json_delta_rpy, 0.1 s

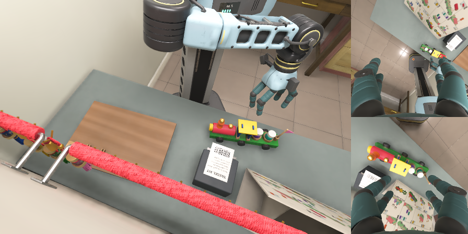R 437 5 977, 22 1 -98, -8 100 0, 73, tips 18 -44 131, 19 45 131, -19 43 131, -19 -44 131. L 539 207 1261, 0 0 -100, 0 -100 0, 112, tips 19 66 131, 19 -66 131, -19 -66 131, -19 66 131. Base. Camera 694 -369 1463, -49 14 -86, 23 97 3

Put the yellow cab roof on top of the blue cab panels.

{"right": {"position": {"x": -0.1, "y": 0.3, "z": -0.2}}}
